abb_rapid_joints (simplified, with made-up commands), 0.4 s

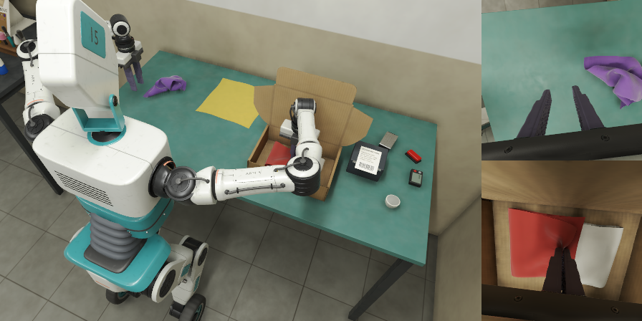R joints 114 68 -119 90 -81 83 -158, 465 -442 36, 0 0 -100, -5 -100 0, 3. L joints 111 47 -100 89 105 -96 -43, 497 266 138, 0 0 -100, 100 7 0, 40. Torso joints 258. Base. Camera -360 -579 1018, 58 25 -77, 40 -91 1
T_ROB_R: MoveAbsJ [113.8,67.5,-119.3,89.6,-81.1,83.1,-158.2], v10, fine, tool0;
T_ROB_R: g_MoveTo 2.6;
T_ROB_L: MoveAbsJ [111.2,46.5,-100.0,89.4,104.5,-95.7,-43.4], v10, fine, tool0;
T_ROB_L: g_MoveTo 40.2;
Set_torso [258.1];
Set_base [0.0,0.0,0.0];

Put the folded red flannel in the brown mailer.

T_ROB_R: g_MoveTo 18.3;
Set_base [-0.1,0.0,0.0];
